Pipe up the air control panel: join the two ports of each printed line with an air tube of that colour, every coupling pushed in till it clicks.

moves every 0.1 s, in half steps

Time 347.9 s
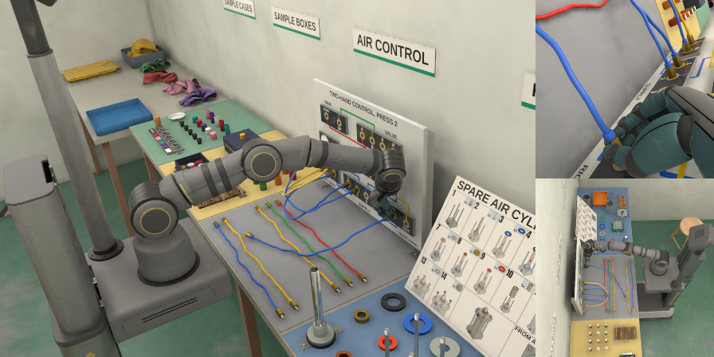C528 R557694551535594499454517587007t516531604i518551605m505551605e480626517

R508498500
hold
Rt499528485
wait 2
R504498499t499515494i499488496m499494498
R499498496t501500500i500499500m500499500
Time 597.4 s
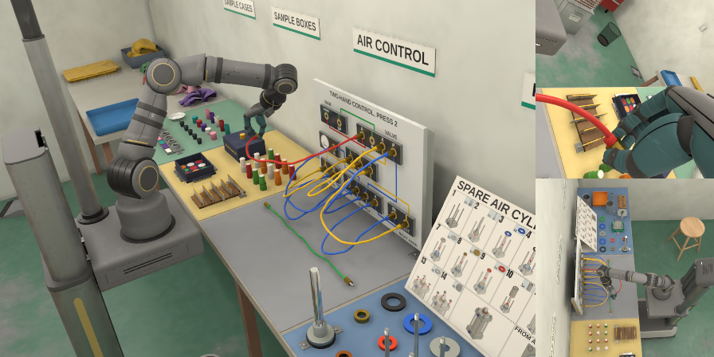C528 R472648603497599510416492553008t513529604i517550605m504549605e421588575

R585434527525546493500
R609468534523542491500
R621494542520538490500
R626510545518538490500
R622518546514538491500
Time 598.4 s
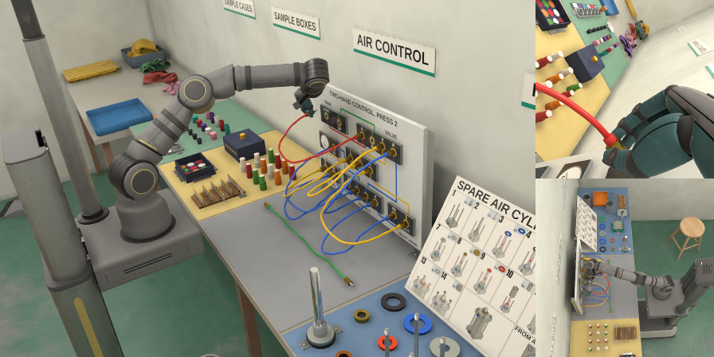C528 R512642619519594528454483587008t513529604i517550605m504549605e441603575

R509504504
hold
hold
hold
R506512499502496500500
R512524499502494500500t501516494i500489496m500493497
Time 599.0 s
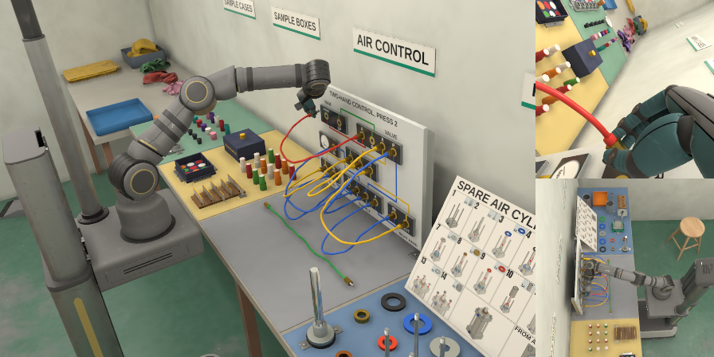C528 R514642620520594529455483588008t513529604i517550605m504549605e441604575

R520534500502490500500
R525532503500490500500
R528522506
R526512509
R518504506
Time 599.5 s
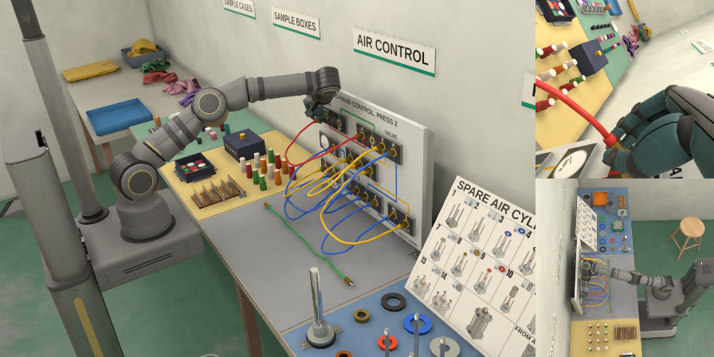C528 R518648621519594530450483585008t513529604i518550605m504549605e449613572

R509500504
R502498502502500498500
hold
hold
R502500500500500500500
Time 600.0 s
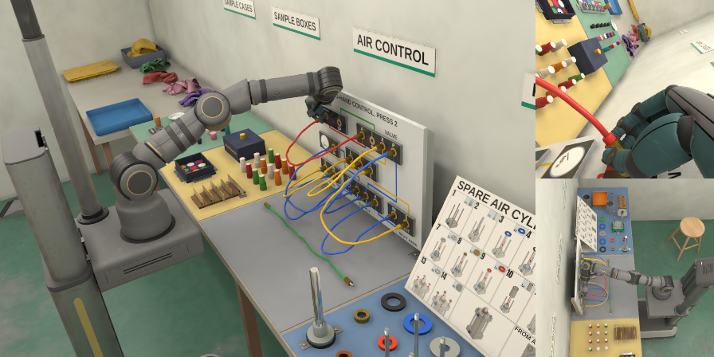C528 R519648622519593531450483585008t514529604i518550605m504549605e450614572

hold
hold
hold
R502498500t499513495i499491497
Rt499511496i499493497m500495497
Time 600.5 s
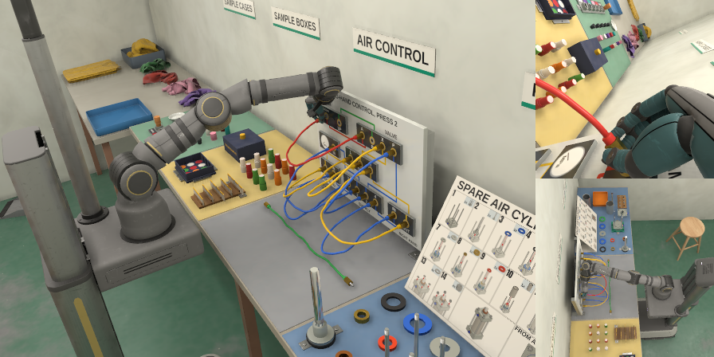C528 R519648622519593531450483585008t514528604i518550605m504549605e450615572

R504496497t499510497i499494498m500495498
R504494497t499509497m500496498
R503492495t498508498
R504492497i500494498
R504492497t498507498i500495498
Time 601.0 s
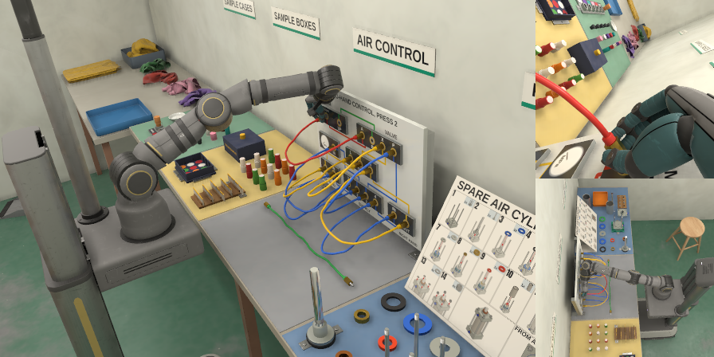C528 R519647621519593530450483585009t514528604i518550605m504549605e450615571

R504492497
Ri500496499m500496499
hold
Rt498507498
R502498500i499496499
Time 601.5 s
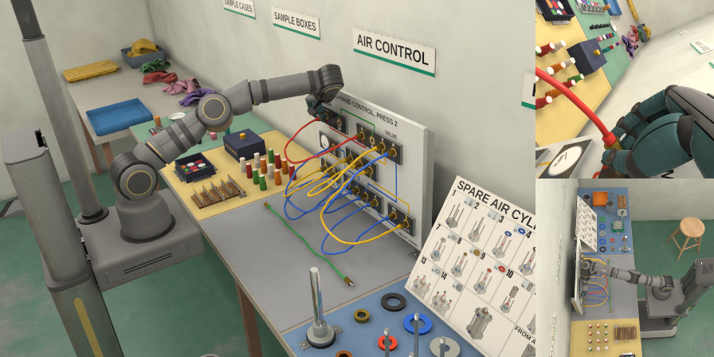C528 R519646621519593530450483585009t513528604i519550605m504549605e451615571

hold
hold
R502498500500502500500t499515495i499491497m500493497
R502498500500506500500t501525489i499484493m500490494
R504498501500508500500t502531484i499480490m500487493
R506498501500508500500
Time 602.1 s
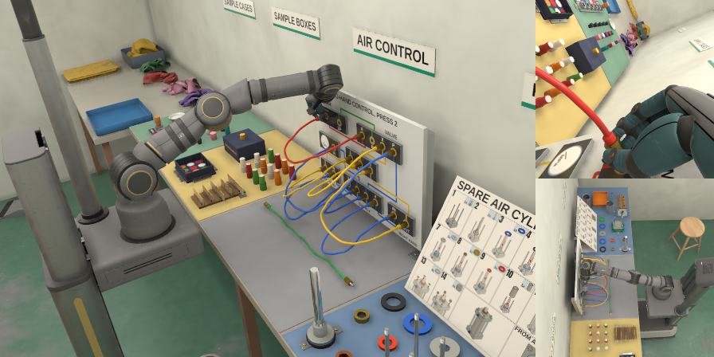C528 R519647621519593530451482586007t514529604i518549605m503549605e450614571

R511498502t502531484i498480490
R512498499500504500500i500478490
R512498499t501529485
R511500502i497479491
R511500502
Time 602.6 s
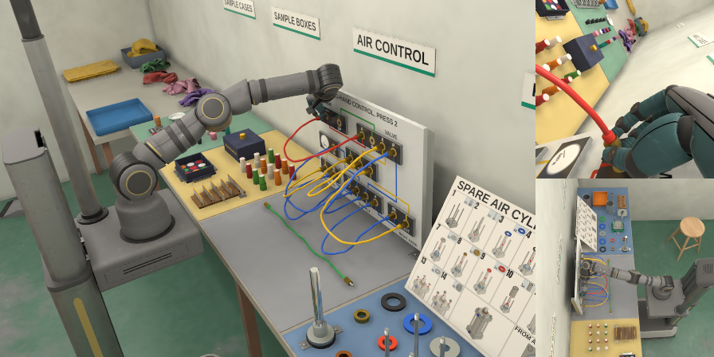C528 R520646622519594529453482587007t515529604i519549605m502549605e450615571

R513500501
hold
R510500500
hold
hold
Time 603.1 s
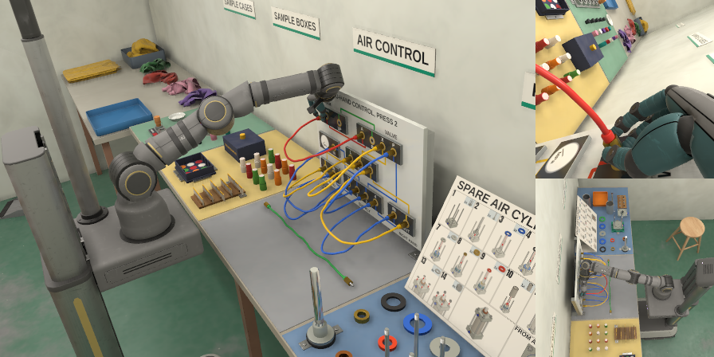C528 R521646622519594529453482587007t515529604i520549606m502549605e452617570

hold
R505500497t498523490i497484493m502490495
R501500496t499508497i499494498m501496498
R499500494t500499500i500501500m500501500
Rt500499500m499501500
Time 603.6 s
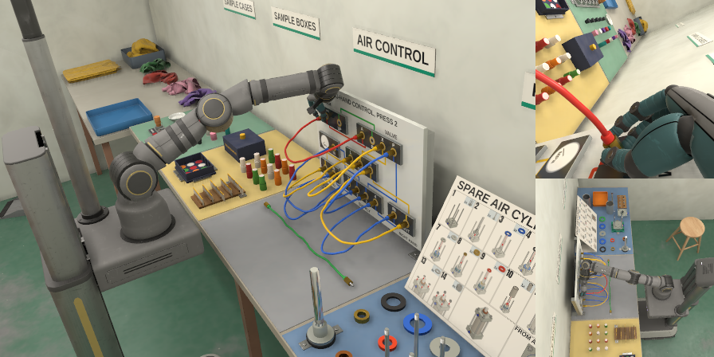C528 R521646622520593530454482587010t515528604i520551606m502551605e451615571

Rt500499500i500502500m499501500
R500500498500500498500t500498500i500502500m500501500
R498500498505502487500t500495500i500506500m500505500
R493500495510506471500t499495500i499506499m501506499
R485500495515508456500i498504499m502505499
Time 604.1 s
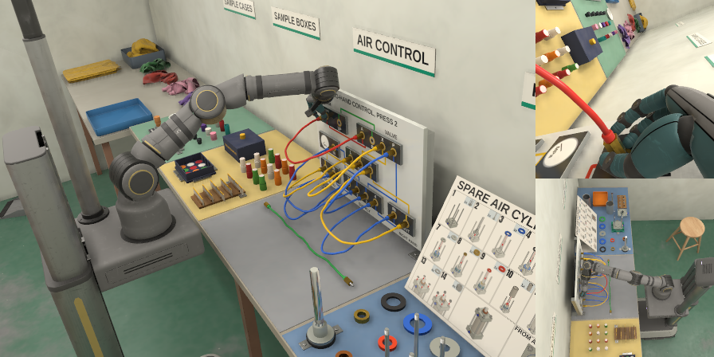C528 R521646621528590533454483587020t514523604i520557605m502556605e447610573

R480502492517510447500t498498500i498501500m502503500
R478506490519510443500e410418517
R479508490520510441500t499500500m500499500
R481510490520510441500m500499500
R482510492520508441500
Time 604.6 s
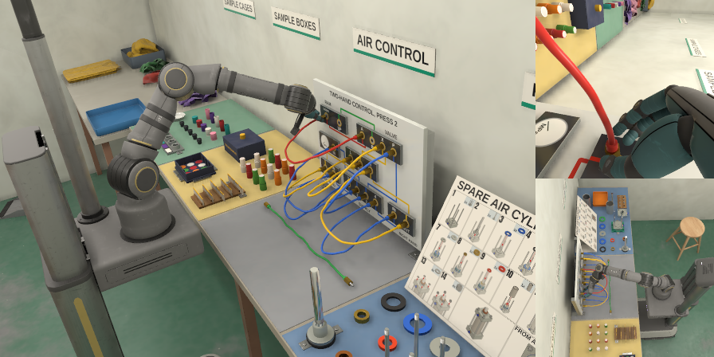C528 R518646621560569541454488588022t513522604i518557606m503557605e429594576

R484512491518506441500
R486512493518504439500
R489510494518504439500
R489510494518504439500
R491508496517504445500
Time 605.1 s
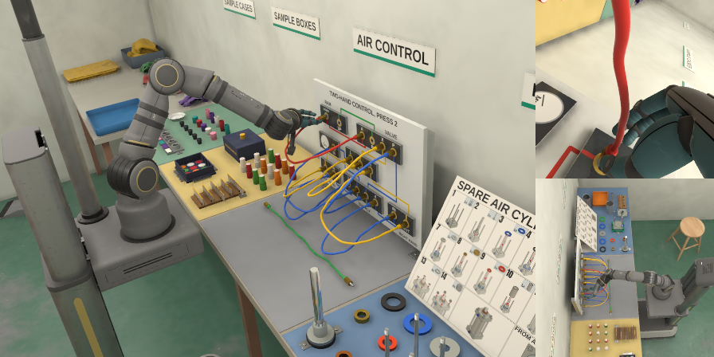C528 R516647620583532545454495588022t513522604i518557606m504557605e424589574

R493508495512504452500
R497504496508502468500
hold
hold
R502500498502500500500
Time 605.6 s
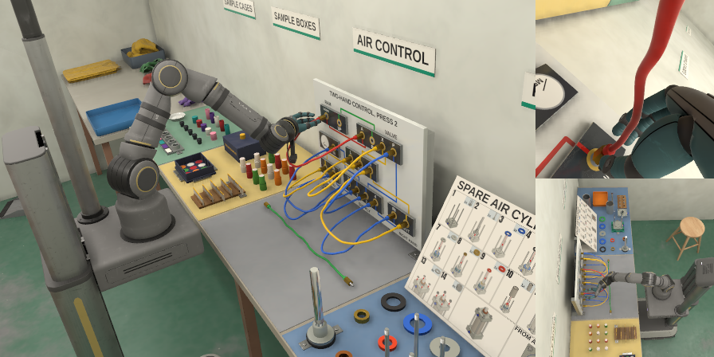C528 R515648619589510545455500589022t513522604i518557606m504557605e425590575

hold
hold
hold
R500500500t500504500i499494499m500496500
R500502498
Rt500504500i500494500m500496500
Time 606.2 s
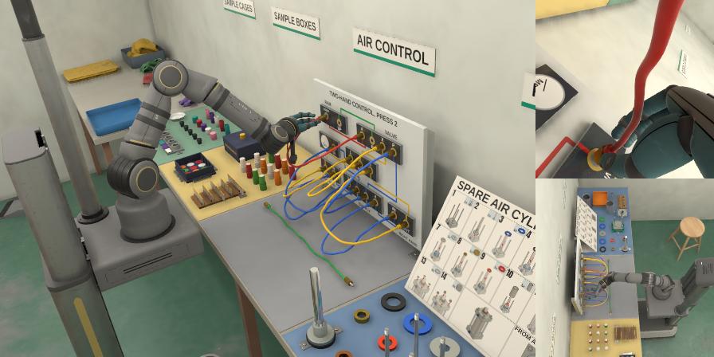C528 R515648619589510545455499589015t513525604i517552605m504554605e425591575

Rt500504500i500496500m500496500
Rt500504500i500496500m500496500
Ri500497500m500496500
R502498500i500499500m500499500
Rt500506498i500496498m500498499
R507498503t499501500i500499500m500498500
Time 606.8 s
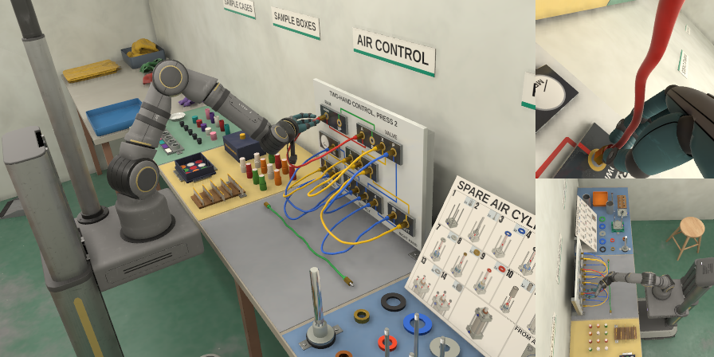C528 R515648619589510545455499589006t513530604i518547605m504549605e425591575

R509498504t500505498i500497499
R513498505t501514495i499491497m500496498
R516496507t502516494i499489496m500495498
R520496508t501510497i499493498m500498499
R524496509t500503499i500497499m500501501
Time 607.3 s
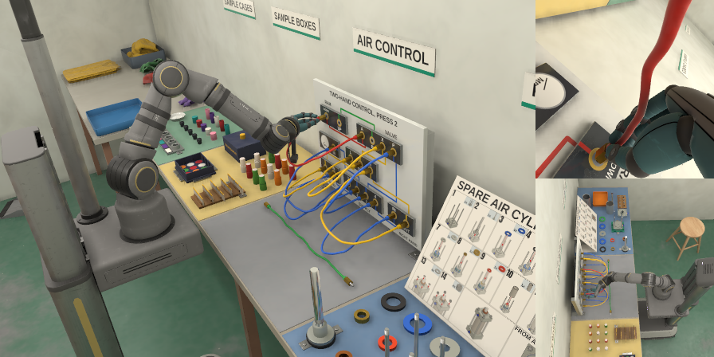C528 R516648620588511545454499589000t513533603i517546605m503545604e426591576

R527498511
R529500510500500500500i500496499
hold
Rt500507498i499495498
Rt501509498i499494498m500501502
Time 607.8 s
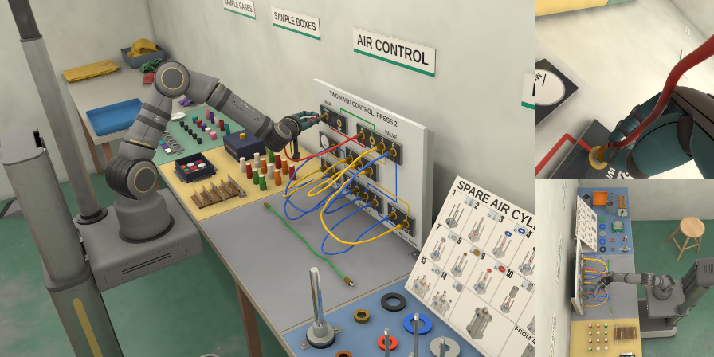C528 R517647621588510546454500589003t513530604i518547605m504545602e427592576

hold
Rt501511497i500493498m500500502
Rt501512496i500492497
hold
Rt501514495i499491496m500499501
hold
R519504502t501516494i499490496m500498501
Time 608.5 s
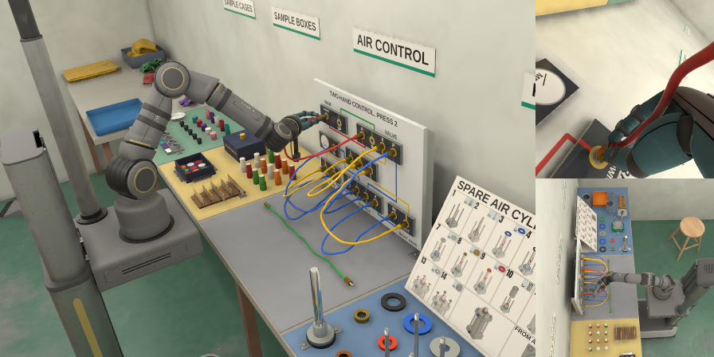C528 R517647621588510546454500589002t513531604i518546605m503545602e427592576

R521504502
Rt502518493i499489495
R523502501
R523502503t502519492i498488495m501497501
Rt502520491
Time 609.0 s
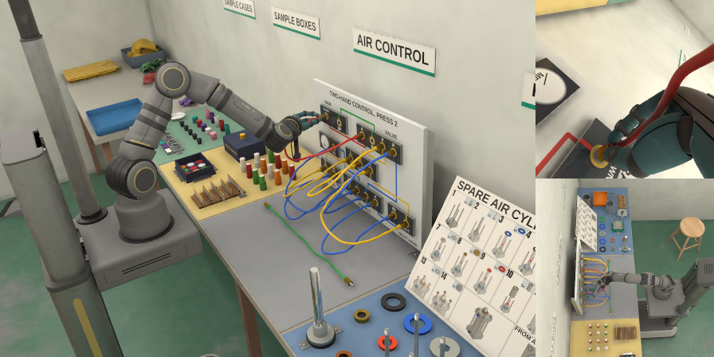C528 R517647620588510546454499589001t513531604i519545605m503545602e427593576

Rt502521490i498487494m501496500
R521504504498502500500
Rt502523490i498485493
R521504504
Rt502524489m500495500
hold
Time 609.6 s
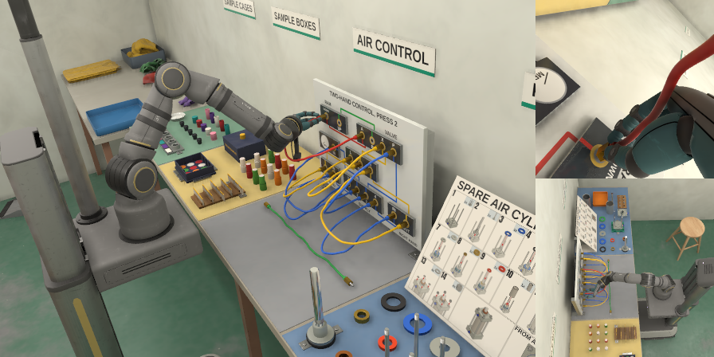C528 R517647620588510546454500589001t514532604i519545605m504545602e427593576

R519502504t502522490m500496500
R519500504i498486493
R520500506t502520491i498487494
R522498508
R524500507t501520492m501497501
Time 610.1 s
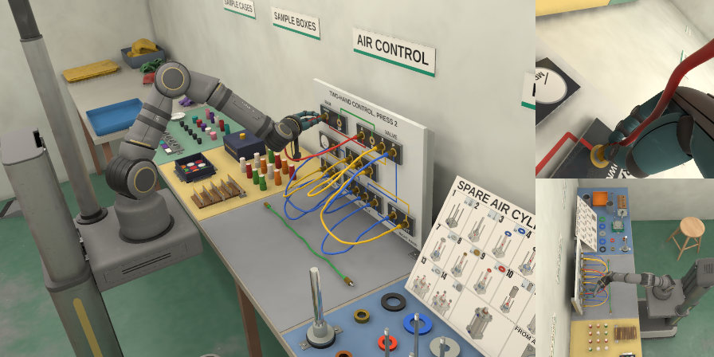C528 R518647620588510546454500589001t514532604i517546605m503544602e427592576

R524500509
Rt500519492i500487494e504510511
Rt500518493i500487495
Rt499517493i499489495m500499501
R520500506t499516494i498490496
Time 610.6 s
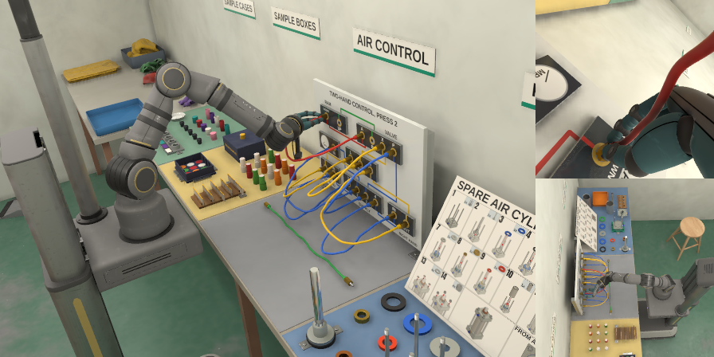C528 R518647621588511546454500589001t516531604i519545605m504543601e427593578

Ri498491496m500500502
Rt499515494
R513500501t498511496i499494498m500502503
R504500497t497501499i499502500m500508504
R497500495t497493500i499509500m500513504
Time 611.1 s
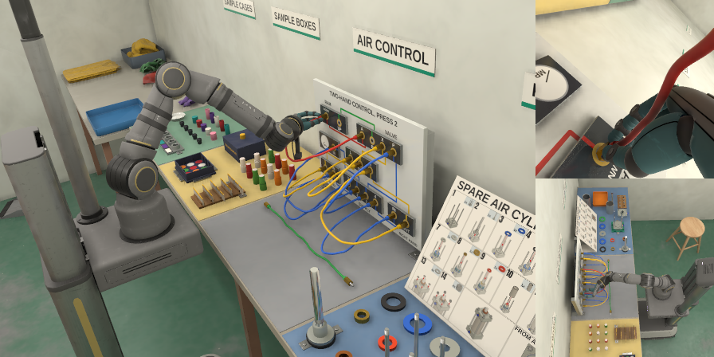C528 R518647620588511545454500589003t515531604i519548605m504544602e427593577

R491500494t497491500i499510500m500514503
R484500493t497490501i499509500m500514504
R482500492t499495500i500505500
R483498489i500501500m500502500
R486500491m500499500
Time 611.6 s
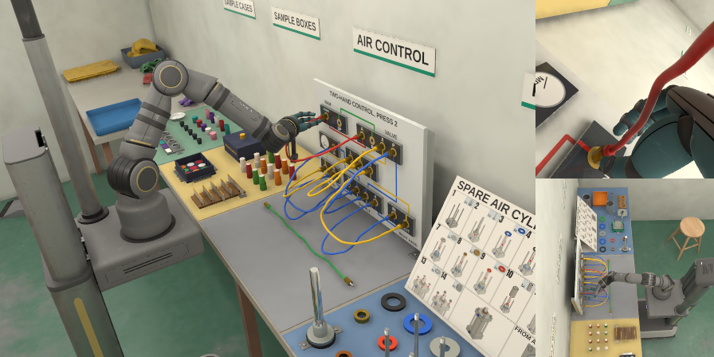C528 R516647619589511545454500589024t512522604i518557605m504559606e425591576

R491498494
hold
hold
hold
R486486491495500513500
R468470482485498528500
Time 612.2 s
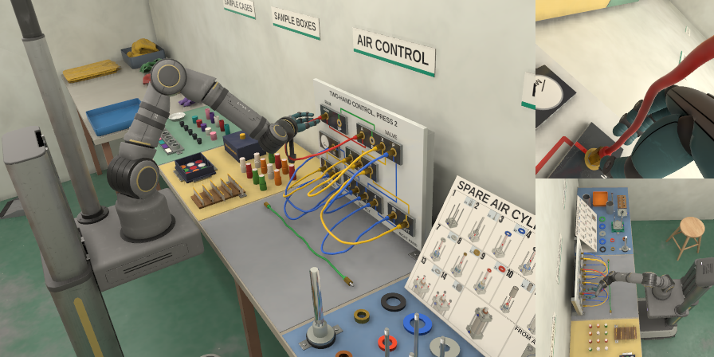C528 R514647618588512545454500589022t513522604i518556605m504557606e424590575

R443456471477496544500
R427452462468492552500
R417458454460486553500
R412466449456478552500
R403474439451476549500
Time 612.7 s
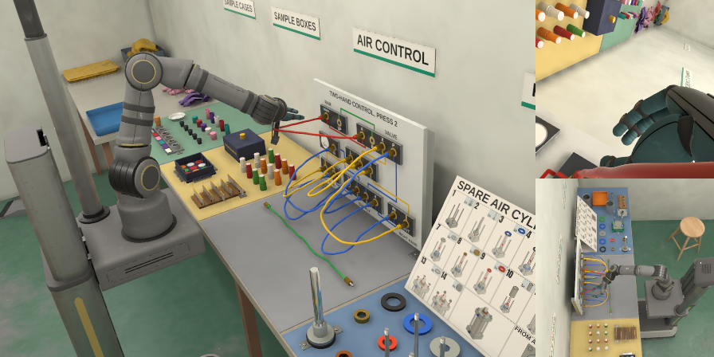C528 R503641614576544547446502584022t513522604i518556605m504557606e412580562

R389472427450478545500
R488490490504502497500i500501500 B500500500
R489484504516508490500
hold
hold
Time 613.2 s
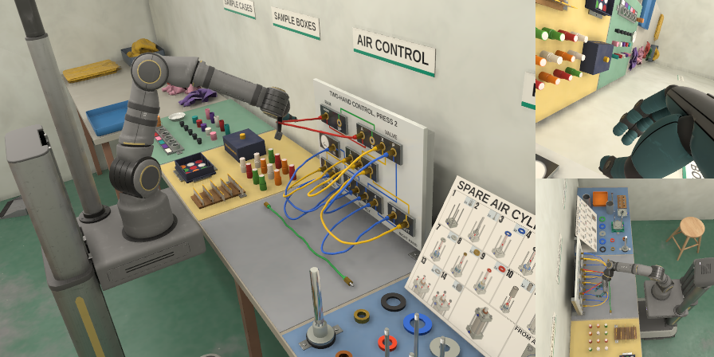C528 R497641613559558556431501572023t513522604i518557605m504557606e416582565

hold
R491490494
R494492493
R496492493
R497492495
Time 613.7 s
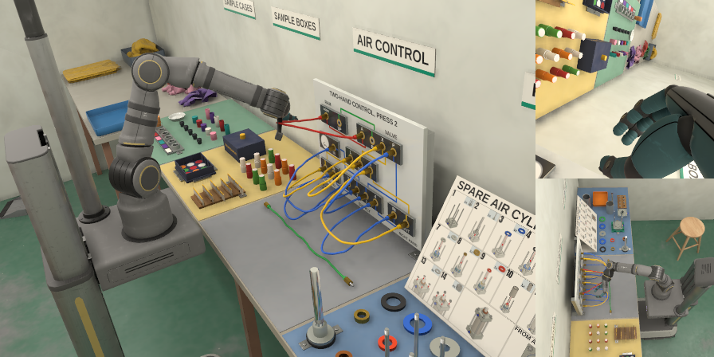C528 R498642613559557557431500572023t513522604i518557605m504557606e416582565

R497492495
R497494496
R497494496
R499494496497514495500
R499494496
